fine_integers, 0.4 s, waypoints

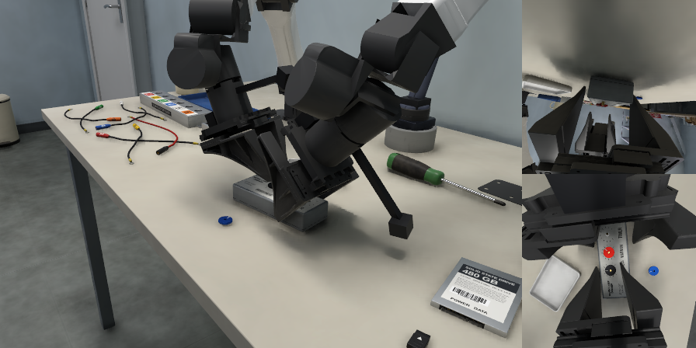R 397 57 60, -11 41 -91, 96 27 0, 36. L 396 110 23, 13 -70 -71, 99 16 2, 75. Camera 739 499 292, -53 -75 -39, -81 58 0
39721,5675,5968,-16791,-22027,-3708,3600,39591,10988,2251,16004,18613,-6401,7500

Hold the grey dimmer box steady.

39697,5683,5798,-16769,-22045,-3706,3600,39545,10994,2101,15944,18649,-6405,4559
